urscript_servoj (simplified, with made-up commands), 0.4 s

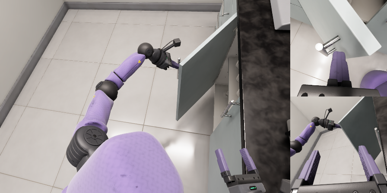R joints 63 74 -51 132 -64 17 -8, 378 -63 935, 44 89 -12, 80 -45 -40, 68. L joints 55 54 -23 64 -96 65 -42, 518 340 772, 61 -35 -71, -50 -87 0, 0. Torso joints 190. Camera 201 -39 1429, 15 45 -88, 83 -54 -13
right: servoj([1.1045, 1.2841, -0.8896, 2.3072, -1.1202, 0.3044, -0.1391])
right: rq_move(0)
left: servoj([0.9599, 0.9358, -0.4070, 1.1185, -1.6769, 1.1263, -0.7388])
left: rq_move(255)
set_torso([0.190])

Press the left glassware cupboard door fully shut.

right: servoj([1.1039, 1.2846, -0.8889, 2.3074, -1.1192, 0.3044, -0.1400])
left: servoj([0.9071, 0.8951, -0.4424, 1.3103, -1.7591, 1.0267, -0.5457])
